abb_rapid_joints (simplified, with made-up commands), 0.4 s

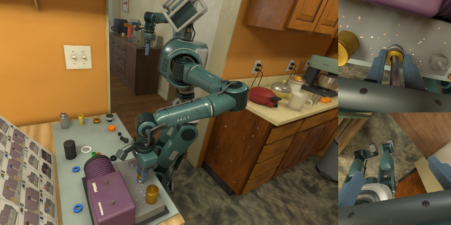R joints -1 123 35 136 -44 86 -125, 252 -244 346, 0 0 -100, 0 -100 0, 110. L joints 85 121 -103 107 87 -73 16, 180 592 90, 0 0 -100, 50 -87 0, 29. Torso joints 465. Base. Camera 157 1067 604, -8 -88 -47, -99 1 13
T_ROB_R: MoveAbsJ [-1.0,123.0,35.3,136.0,-44.3,86.3,-124.6], v10, fine, tool0;
T_ROB_R: g_MoveTo 110.0;
T_ROB_L: MoveAbsJ [85.3,121.1,-103.2,107.2,87.1,-72.8,16.1], v10, fine, tool0;
T_ROB_L: g_MoveTo 28.8;
Set_torso [465.3];
Set_base [0.0,0.0,0.0];

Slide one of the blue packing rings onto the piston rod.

T_ROB_L: MoveAbsJ [85.2,121.4,-102.4,107.5,87.4,-73.5,16.1], v10, fine, tool0;
T_ROB_L: g_MoveTo 40.4;
